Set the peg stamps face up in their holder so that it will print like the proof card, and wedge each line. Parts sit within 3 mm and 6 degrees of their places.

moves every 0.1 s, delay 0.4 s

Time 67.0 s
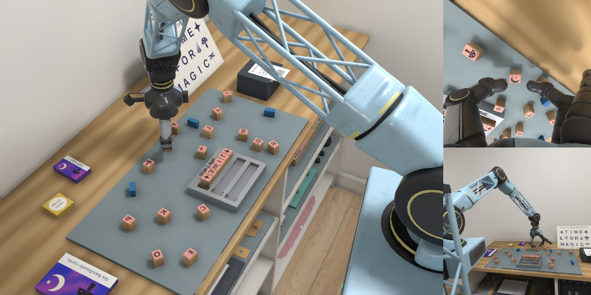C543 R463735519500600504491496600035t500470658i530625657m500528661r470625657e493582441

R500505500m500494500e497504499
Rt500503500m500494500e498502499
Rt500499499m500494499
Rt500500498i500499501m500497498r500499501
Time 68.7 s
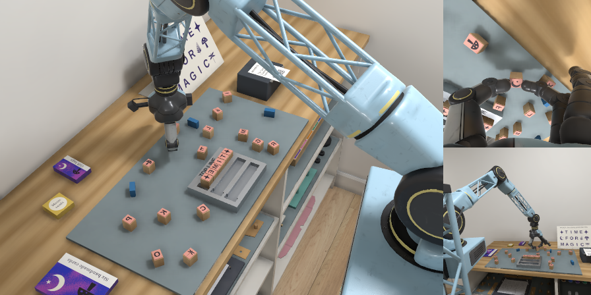C543 R468735516500600506482494598019t500476658i530607670m500518660r470614666e494579441

R542497483502477501500e545477518
R537499485502480501500
R534500486502481501500
R533502486502482502500
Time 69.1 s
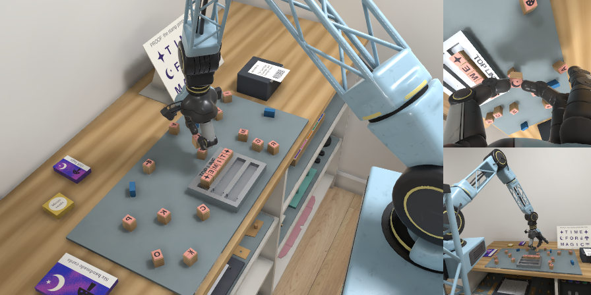C543 R488727508496599512446488583019t500476658i530606671m500518660r470614666e512560444

R532504487501484502500
R524508490500488502500
R513511495500493501500
R505512498
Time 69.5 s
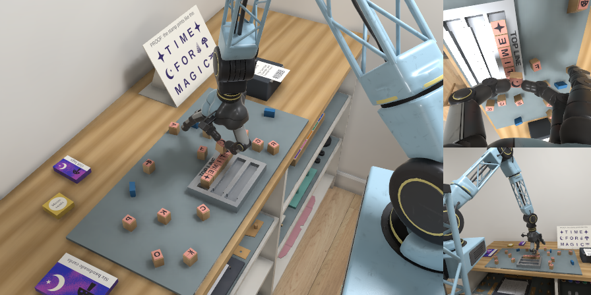C543 R504727501490599514424484562019t500476658i530606671m500518660r470614666e530552451

R501509499500499500500
R500505500
hold
hold
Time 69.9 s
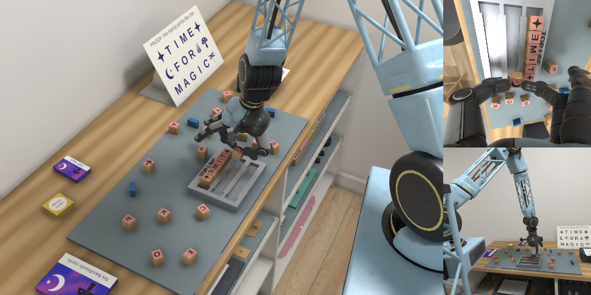C543 R513729498486598513414481548019t500476658i530606671m500518660r470614666e545551460

hold
R501500500
R501503501499500499500t500502500i500499500m500495498
R501505501499501498500
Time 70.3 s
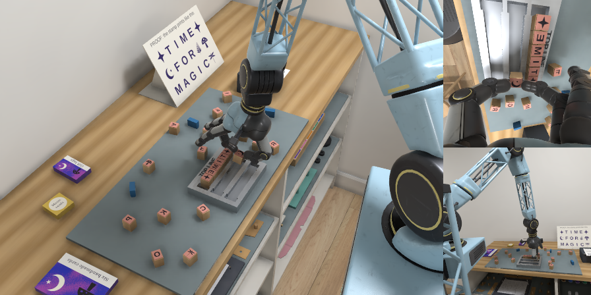C543 R514732497486598513414481547019t500476658i530606671m500518660r470614666e545553462

R500505501500501498500
hold
R502500499500500499500
R503500499499500498500
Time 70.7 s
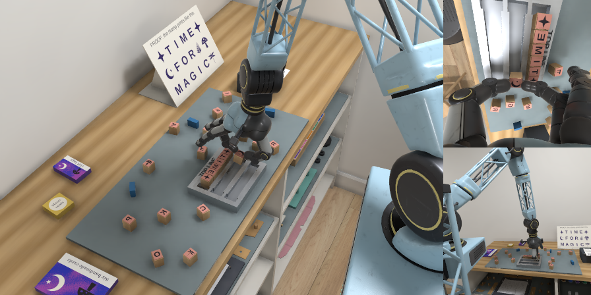C543 R514733498486598512413482547019t500476658i530605671m500517660r470614666e545554462

R501502500498500496500
R498503501497500494500e467505485
R497504502495500491500
R496503503494500489500
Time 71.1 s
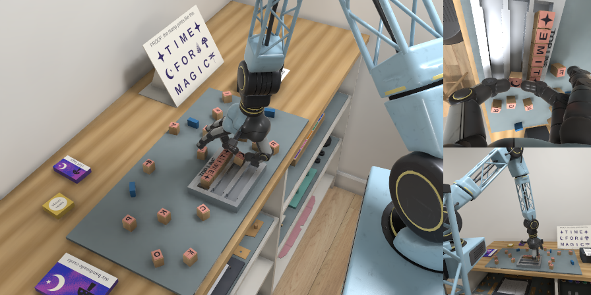C543 R514734498488599512414484548018t500475659i530605671m500517660r470614666e542555462

R497502503
R500503503
R503503502500500501500
R502502501500500502500
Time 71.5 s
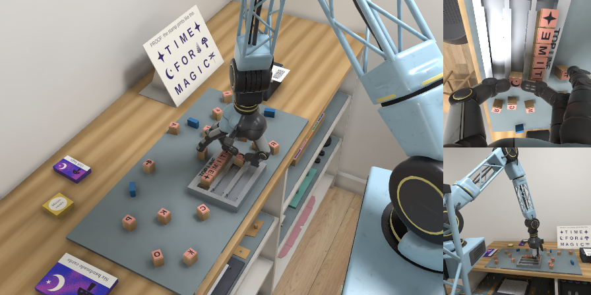C543 R514735498497600507413494548018t500475659i530605671m500517660r470614666e531556457

R500501500500500502500
hold
hold
Rm500497499
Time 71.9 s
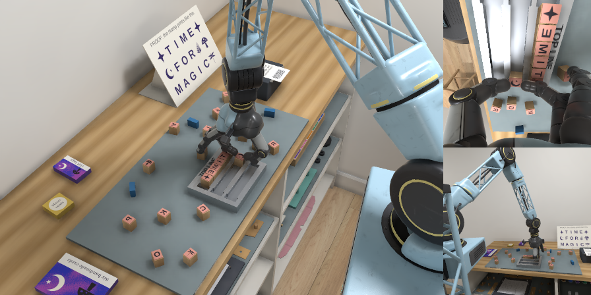C543 R514736499501600505412498548018t500476659i530605671m500517660r470614666e524559454

R500500500t500501500m500499500
R501498500t500499500m500501500
R500496500
R499493500500498500500t500498500m500502500
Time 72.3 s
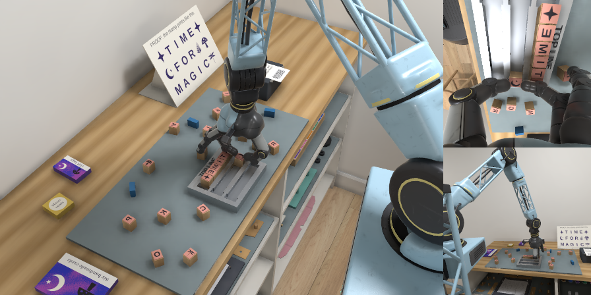C543 R514736499500600505412497548018t500476659i530605671m500517660r470614666e526559456

R497491501500494500500t500497500i500505497m500504500r500502498
R493492503500485500500t500495500i500511493m500507500r500506495
R488495505500477500500t500493500i500512492m500509500r500508493
R484498507499468501500t500496499i500511492r500508493
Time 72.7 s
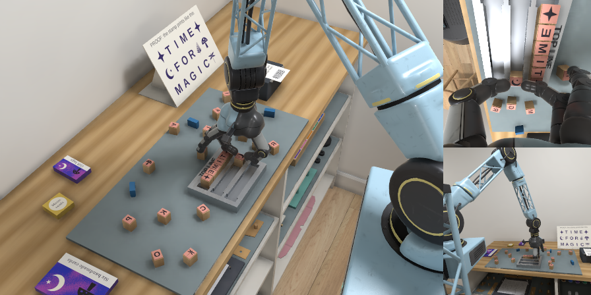C543 R514735499500600505412497548020t500475659i530605671m500518660r470614666e526558455

R481499508499461501500t500499499i500509494
R479499509499458501500i500507495r500504497
R478500509499457501500i500504496
R477500510499457501500
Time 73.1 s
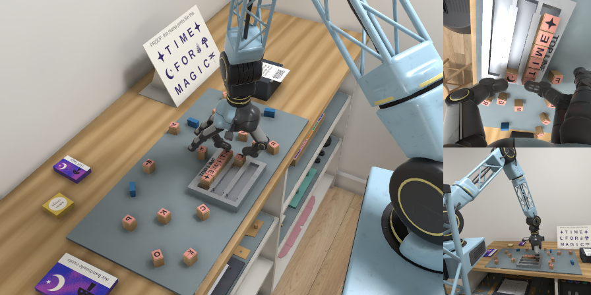C543 R510732501498600505403497526032t500470659i530615664m500525660r470620661e528557455

R478500510499457501500i500503497
R478501509499458501500i500503497
R479503509498458501500i500503497
R480504509498462501500i500503497
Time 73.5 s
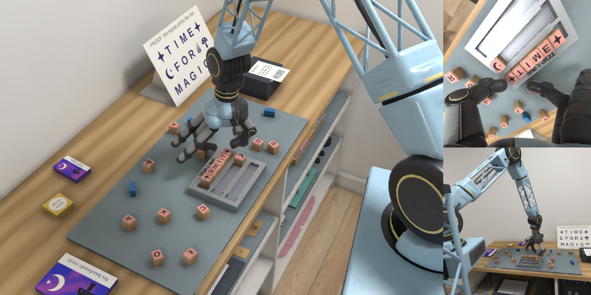C543 R502732504496600501406497467035t500470658i530622660m500528661r470625657e533559461

R483506508499467500500i500503497
R487506505500476500500i500503497
R492504502500485500500i500506495
R497502501
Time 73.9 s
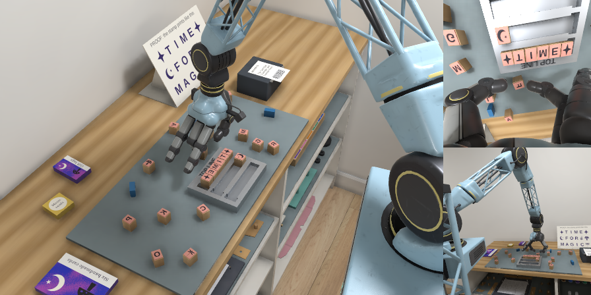C543 R493733507497600496441495419035t500470658i530619662m500528661r470625657e539564468

hold
R500500499500500500500
hold
R500500500
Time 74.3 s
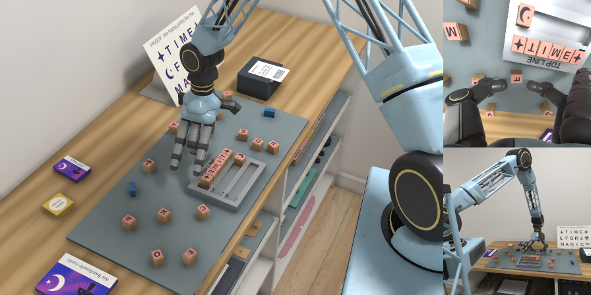C543 R488735510498600494468494405035t500470658i530620662m500528661r470625657e540570473

R499504500t500504500m500496499
R498509500499500501500t500505500m500494499
R499512500m500495500
R500511500t500503500m500495500
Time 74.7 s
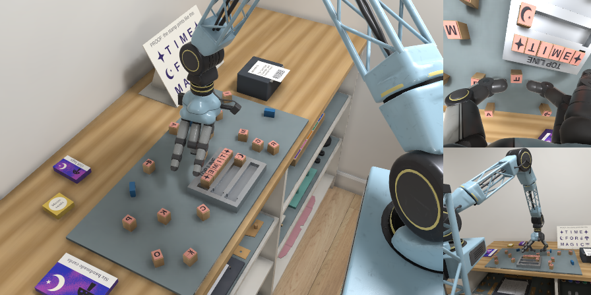C543 R488735509498600494469494405035t500470658i530624657m500528661r470625657e540570473

R500508500t500503500m500495500
Rm500495500
Rt500503500m500495500
Rt500499500m500499500
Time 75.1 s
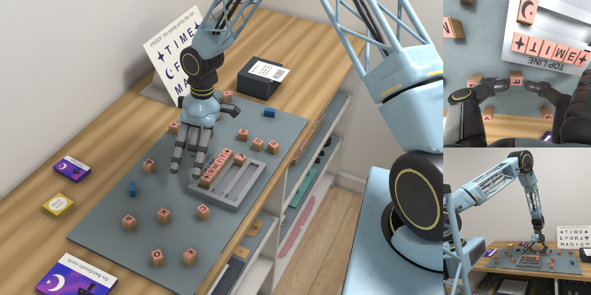C543 R488739509498600493469493405026t500474658i530624657m500523660r470625657e540572475

Rt500501499i500499501m500497498r500498501
Ri500495504r500495505
Rt500503499i500493506m500496498r500493506
Ri500493506r500492506
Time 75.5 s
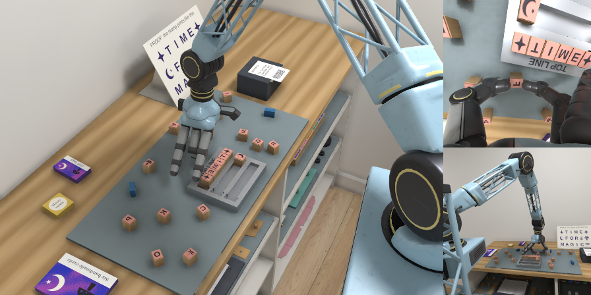C543 R488740509497600493469493405020t500476658i530624657m500519660r470625657e540574475

R500498499i500492506r500492506
R500496499i500495504r500493505
R502490498499504500500r500492505
R505483497499510500500i500497502
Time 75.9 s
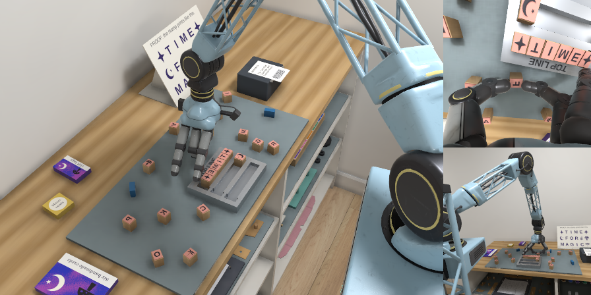C543 R488740509497600494469493405019t500476658i530619662m500518659r470619662e540574475

R509477494499519501500i500499501r500495503
R513475490499528501500
R517478487498535502500i500499500r500498501
R519484486498540502500i500500499
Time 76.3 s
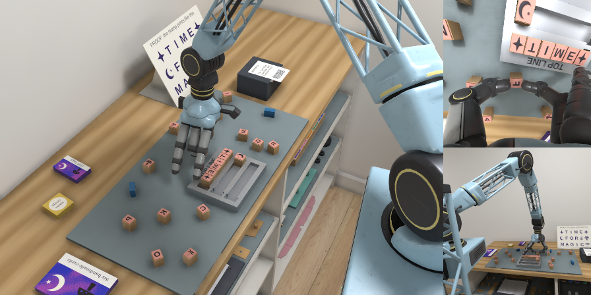C543 R488737509497600493465492407019t500476658i530614666m500518660r470610668e540572475

R521491486498543503500
R519496485499543503500i500496502
R520499485499542503500i500493504
R520500484500542503500
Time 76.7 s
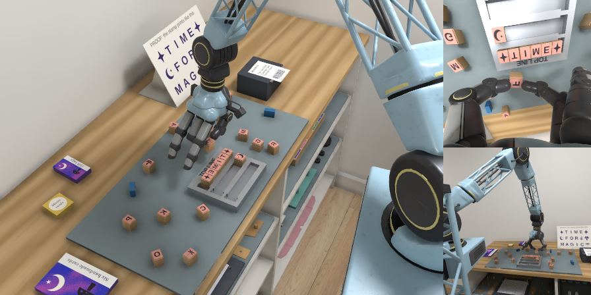C543 R494728505492599494431490428019t500476658i530612668m500518660r470606670e544562469

R520500485500542503500
R519500484501541502500
R516501486501536502500
R513503489501529501500
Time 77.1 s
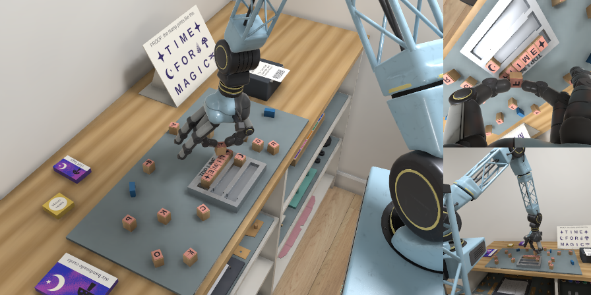C543 R502727499485599500403486481019t500476658i530607669m500518660r470605671e546555463

R509507494501519501500
R504511497501510500500
R502512498
R501510499
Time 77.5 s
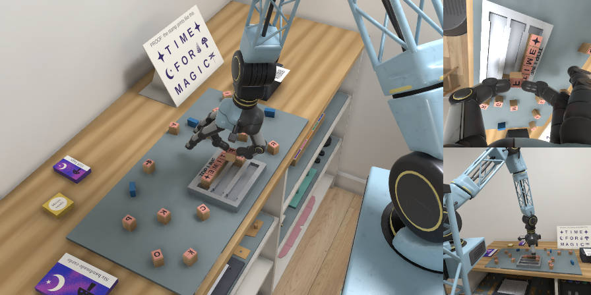C543 R509727494484598510408482534019t500476658i530605670m500518660r470605671e545550458

R501506500
R500502500500500500500
hold
hold
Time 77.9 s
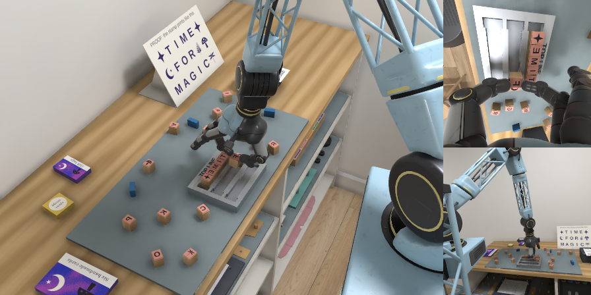C543 R511731492486598512413481546019t500476658i530605670m500518660r470605671e543552459

hold
R501503501501501502500
R502506501502501503500
R502506501
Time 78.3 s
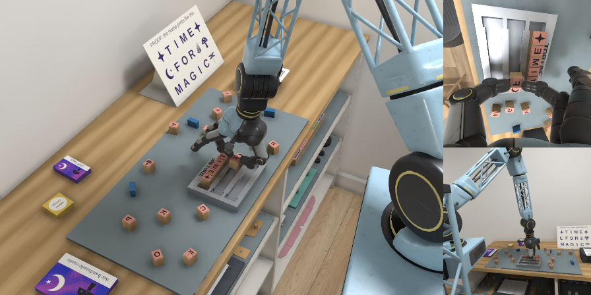C543 R511732492486598513413481546019t500476658i530605670m500518660r470605671e543553460

R501503501
R501500500
R503500499499500500500
R502502500498500497500
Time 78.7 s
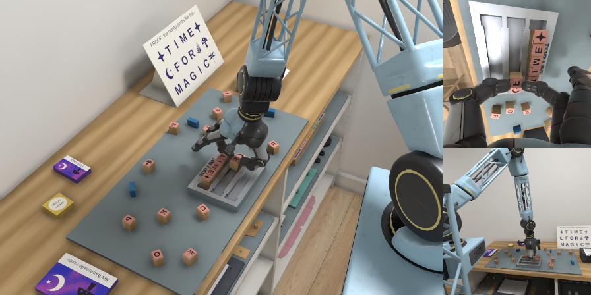C543 R511734493484598514414479547019t500476658i530605670m500518660r470605671e545554463

R499503501496500494500
R496503501495500492500
R496502502495500491500
R497501503497500492500
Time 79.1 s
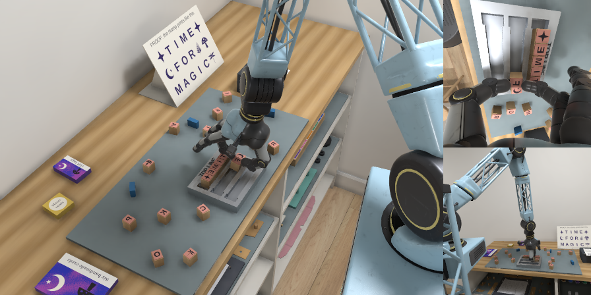C543 R512734493483598513414479547019t500476658i530605670m500518660r470605671e547555464

R498502503499500496500
R500503502500500500500
R503503502t500502499m500497499
R502502502499500502500m500498500
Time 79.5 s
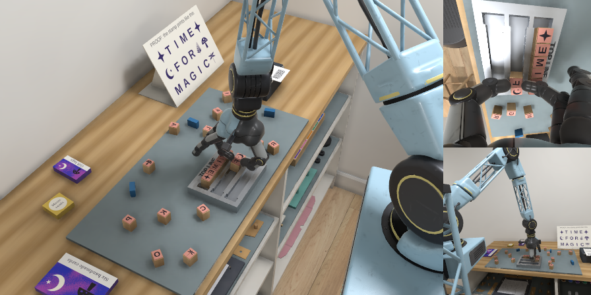C543 R511735494494600507413491548019t500476658i530605670m500518660r470605671e533556458

Rt500502500m500498500
hold
R499501500t500502500m500498500
Rt500502500
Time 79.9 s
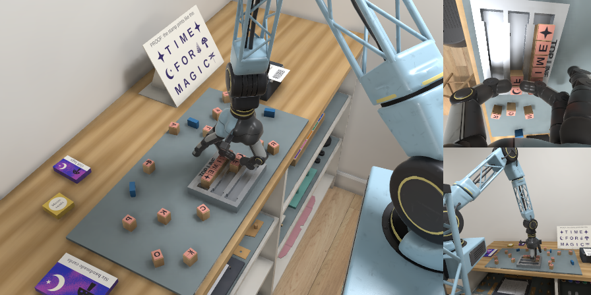C543 R512736494495600507413492548013t500478657i530605670m500514658r470605671e530557457

hold
hold
hold
Ri500501500m500501500r500501500
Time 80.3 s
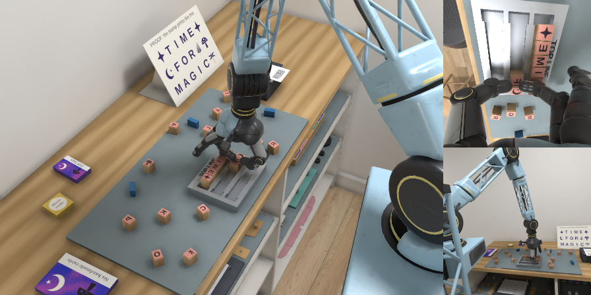C543 R512736494494600506413492548010t500479657i530605670m500512658r470605671e532557458

R499500500t500498501i500507496m500506501r500507496
R499499500t500493502i500515490m500513502r500513491
R499497500t500490503i500517487m500515502r500516489
R498494497500498500500t500490503r500513490
R496491493500494500500t500493500m500506500
R491492485500485499500t500498499
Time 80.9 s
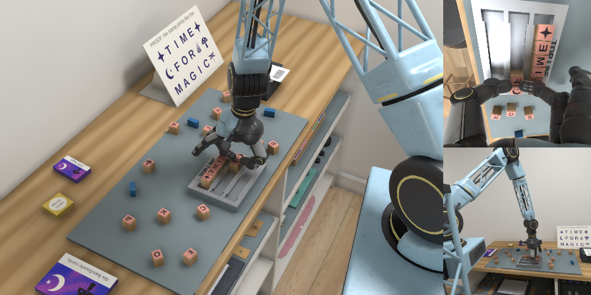C543 R512736494494600506413492548013t500479657i530609669m500515659r470609669e532557458

R485494476500476499500
R478497465500466499500r500501499
R473499457499459499500
R470500454499455499500
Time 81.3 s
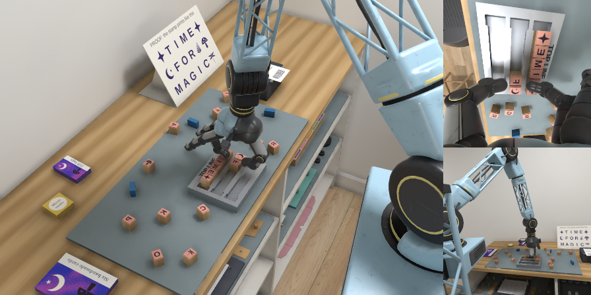C543 R510733493493600505410492543035t500469659i530624657m500527660r470624658e532555456

R470500453499455499500
R470499453500455499500
R470499454500455499500
R470500453500455499500
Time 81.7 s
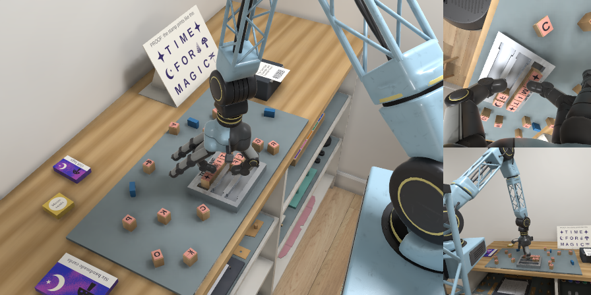C543 R501732478493600501400493495036t500469658i530624657m500528660r470625657e530553452

R471500454500455499500
R470500453500455499500
R470500453500456499500
R470501453500456500500e476503475
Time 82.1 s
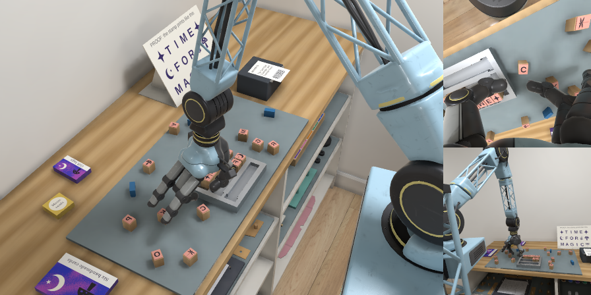C543 R489732459495600498424495436036t500469658i530624657m500528660r470625657e522552445

R471502454500456500500e477504476
R473505457501460500500e478507479
R476507463501465500500e481509484
R484506474500475500500e486507489
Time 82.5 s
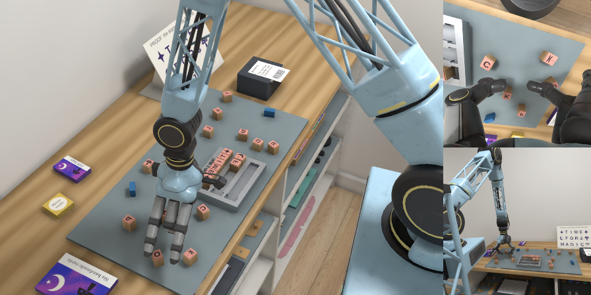C543 R477732440499600496477496403036t500469658i530624657m500528660r470625657e513553436

R490503484500484500500
R495501493
R498501497
R500501500499500501500
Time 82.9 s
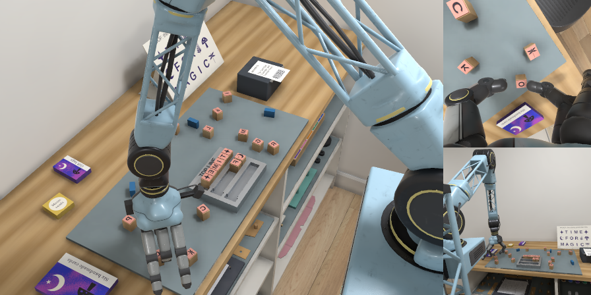C543 R467734424501600497531497405036t500469658i530624657m500528660r470625657e504555427

hold
R501500501500500500500
R500503500500500500500t500504500m500496500
R499509500499500500500t500505500m500495500
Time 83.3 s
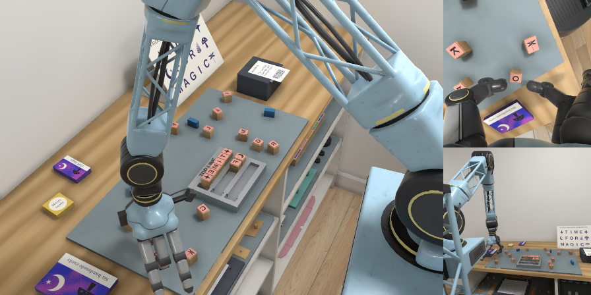C543 R465735421502600498540497408036t500469658i530624657m500528660r470625657e502556425

R499512501t500505500m500495500
R500511502t500504500m500495500
R500507500m500495500
Rt500503500m500495500
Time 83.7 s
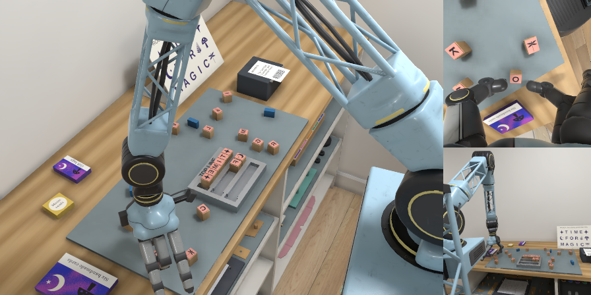C543 R465736421501600497540497408033t500471658i530624657m500526660r470625657e502557426

R500501500t500503500m500495500
Rt500504500m500499500
Rt500500499i500500501m500498499r500499501
Rt500501498i500497503m500496498r500494505
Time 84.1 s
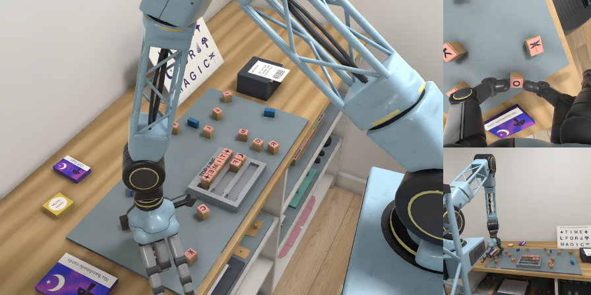C543 R465740421501600496540496408022t500475658i530624657m500520660r470625657e499560427

Ri500493506r500493506
Rt500502499i500493506m500495498r500493506
R500498500i500492506r500492506
R501495501i500492506r500492506
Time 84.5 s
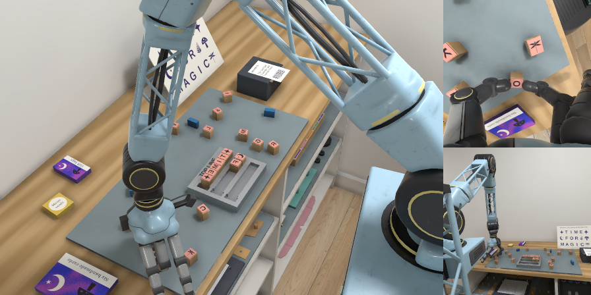C543 R465740421501600496540496408020t500476658i530625657m500519660r470624657e499560427

R503490504500504500500t500503499i500492506r500493505
R506483509499510500500i500492505r500494504
R511478517499519500500
R517475527498528500500
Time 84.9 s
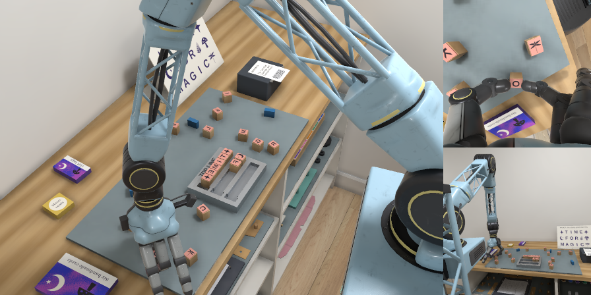C543 R465740421501600496540496408019t500476658i530616664m500518660r470615665e499560427

R522478534498535500500i500498501r500497502
R525484538497540500500
R526491540497542500500
R526496540497543501500
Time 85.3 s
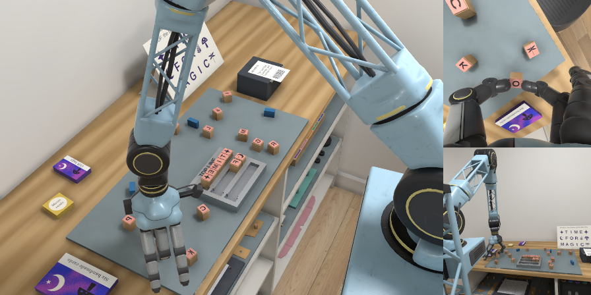C543 R468733426500600495522495403019t500476658i530607670m500518660r470608669e505555429

R526499540498542501500
R527500539498542502500
R527500539499542502500
R527500539499542502500
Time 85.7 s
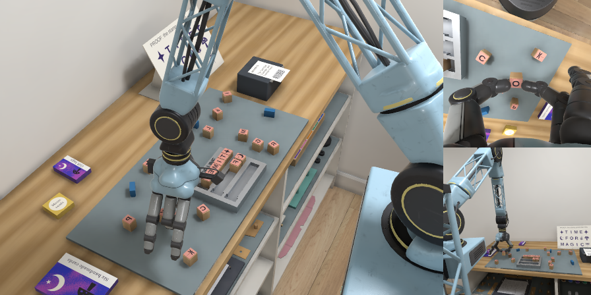C543 R478727441496600493467492406019t500476658i530606670m500518660r470606671e518549437

R526500539499542502500
R526500539500542503500
R527501539501542503500
R526503538501542503500
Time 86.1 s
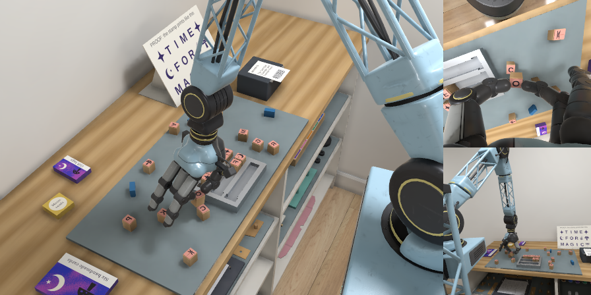C543 R488727457489599495420488441019t500476658i530606670m500518660r470606671e529548446

R524507536501540502500
R522512533502536502500
R517512526502528501500
R511509517502519501500
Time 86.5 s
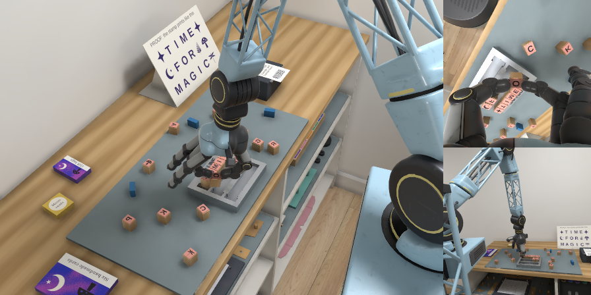C543 R499727473484599502401484497019t500476658i530606670m500518660r470606671e537548452

R506505509501510500500
hold
hold
hold
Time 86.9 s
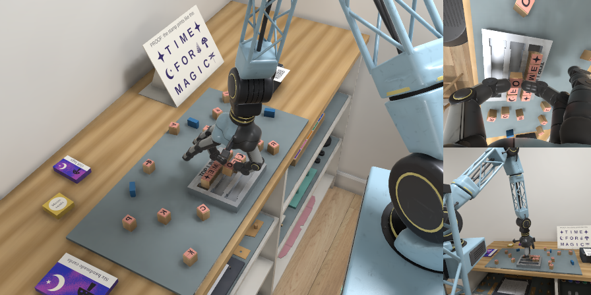C543 R507731486485598511411482542019t500476658i530606670m500518660r470606671e540551457

R500500500
R500501500
R500504500500501499500
R500505501499501498500
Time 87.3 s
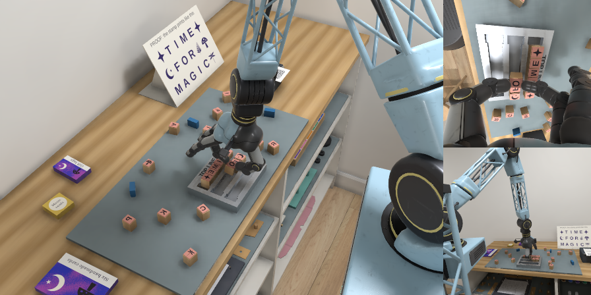C543 R508732487486598513413481546019t500476658i530606670m500518660r470606671e539552458

R500505501
R500502500500500499500
R502501499500500499500
R503500499499500498500
R501502500498500496500
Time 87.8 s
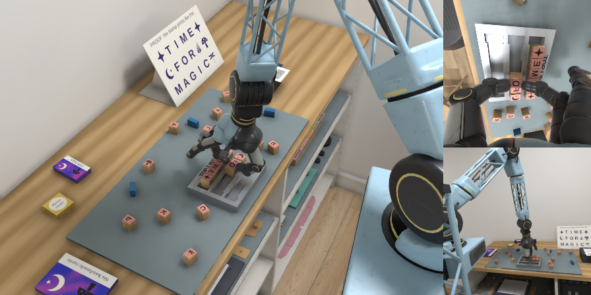C543 R508733487487598512413483547019t500476658i530606670m500518660r470606671e537553457

R499503501496500494500
R496504502495500491500
R496503503495500490500
R497502503497500493500
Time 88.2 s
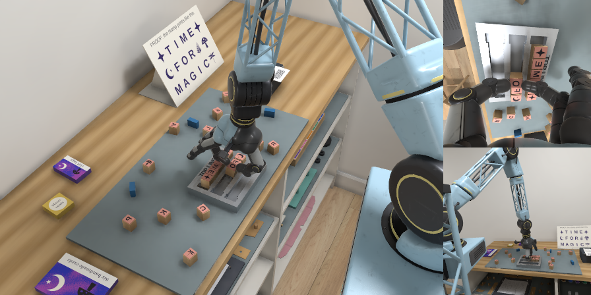C543 R509734487489599512413485547019t500476658i530606670m500518660r470606671e535554457

R500502503
R503503504500500500500
R503503504500500502500
hold
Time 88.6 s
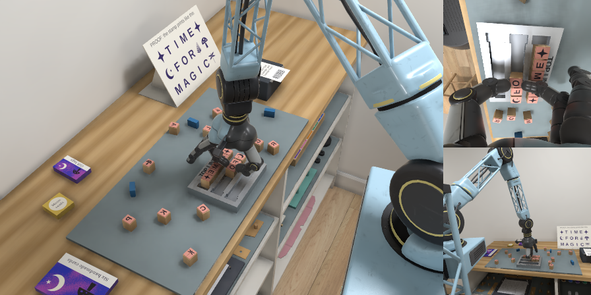C543 R508735488499600505412497548019t500476658i530606670m500518660r470606671e522556450

hold
hold
R500500500t500502499m500498499
Rt500501500m500499500
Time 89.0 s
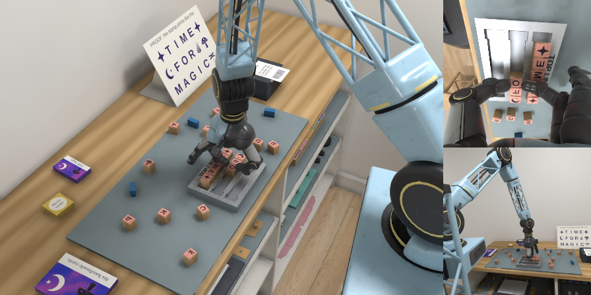C543 R508736489501600504412498548019t500476658i530606670m500518660r470606671e521558450

R500498500t500499500m500501500
R500496500
R503493502500501500500t500498500m500502500
R508491506500503501500t500496500i500508495m500505500r500508495
